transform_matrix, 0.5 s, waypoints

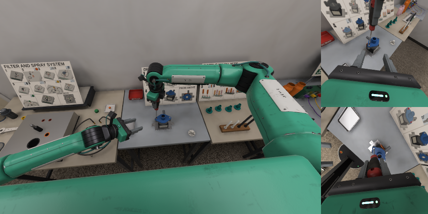R 542 -21 1103, 1 1 -100, 86 -51 0, 33. L 438 90 1074, 48 -72 -50, -83 -56 1, 55. Base. Head -5 53. Camera 130 -6 1620, 60 -6 -80, -9 -100 0
right matrix: 0.513 0.859 0.008 0.542 0.859 -0.513 0.009 -0.021 0.012 0.003 -1.000 1.103; gripper: 0.033
left matrix: 0.290 -0.828 0.479 0.438 -0.410 -0.560 -0.720 0.090 0.865 0.012 -0.502 1.074; gripper: 0.055
base: 0.000 0.000 0.000
head: -0.094 0.920

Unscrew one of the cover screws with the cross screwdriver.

right matrix: 0.998 -0.063 0.004 0.538 -0.063 -0.998 0.004 -0.020 0.004 -0.004 -1.000 1.103; gripper: 0.000
left matrix: 0.290 -0.828 0.479 0.438 -0.410 -0.560 -0.720 0.091 0.865 0.012 -0.502 1.074
head: -0.097 0.918
